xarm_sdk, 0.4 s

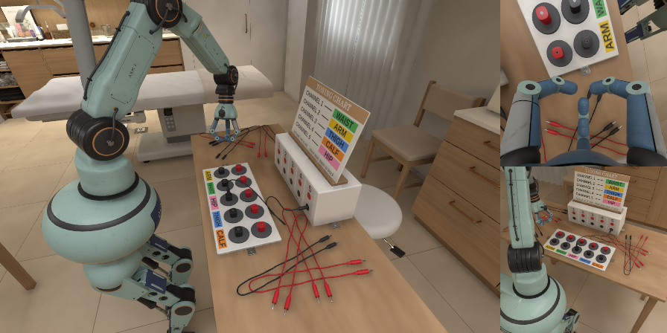R 342 201 107, -13 -32 -94, -68 72 -15, 21, tips 0 -19 132, 16 9 133, -16 9 133. Base. Camera 232 -704 612, 18 80 -57, 97 -24 -2
arm.set_servo_cartesian([342.0, 201.2, 106.9, -170.7, -18.3, -139.6])
arm.set_gripper_position(126)
arm.move_thumb(0.0, -18.8, 132.4)
arm.move_index(15.9, 9.3, 132.6)
arm.move_middle(-16.0, 9.1, 132.5)
base.move(0.0, 0.0, 0.0)

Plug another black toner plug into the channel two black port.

arm.set_servo_cartesian([344.9, 255.9, 75.0, -185.4, -19.8, -110.3])
arm.set_gripper_position(128)
arm.move_thumb(0.0, -18.1, 132.6)
arm.move_index(16.6, 9.1, 132.5)
arm.move_middle(-16.0, 9.2, 132.7)
base.move(0.1, 0.0, 0.0)
